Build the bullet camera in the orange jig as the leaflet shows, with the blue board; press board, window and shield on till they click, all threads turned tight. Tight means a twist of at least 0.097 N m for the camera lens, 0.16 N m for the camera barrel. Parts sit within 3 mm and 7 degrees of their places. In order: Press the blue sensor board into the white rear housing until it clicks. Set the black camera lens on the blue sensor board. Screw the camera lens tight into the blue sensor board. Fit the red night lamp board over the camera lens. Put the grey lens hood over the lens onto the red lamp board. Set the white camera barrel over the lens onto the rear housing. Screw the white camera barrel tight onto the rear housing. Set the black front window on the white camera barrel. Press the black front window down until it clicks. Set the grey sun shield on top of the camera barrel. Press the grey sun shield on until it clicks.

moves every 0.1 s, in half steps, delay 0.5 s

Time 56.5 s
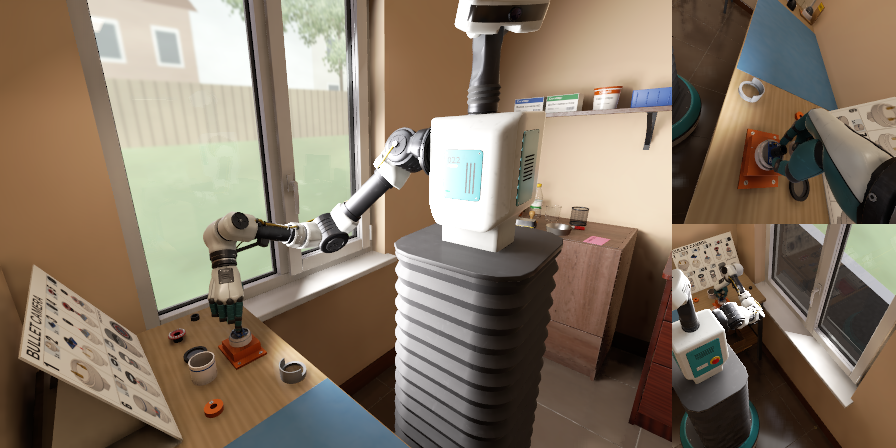C516 R434609422499600500547501412011t515529624i515565625m506543574r490540566l478539559e489573478

hold
Rt500505500i500495500
R503496500
R503496500501502501500t500505500i500495500
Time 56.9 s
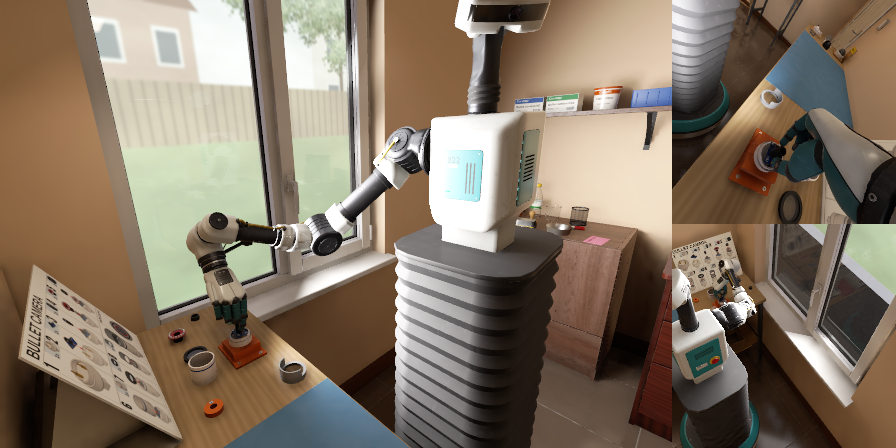C516 R434609421500600500565500424011t515529624i515565625m506543574r490540566l478539559e486571471

R503496500501504501500t500505500i501495500
R503496500500508500500t500503499i500497499
R503496500500514500500t501508497i501492497m500500498r500500498l501500499
R503496500500530500500t501513495i502487495m500500497r500500497l501500497
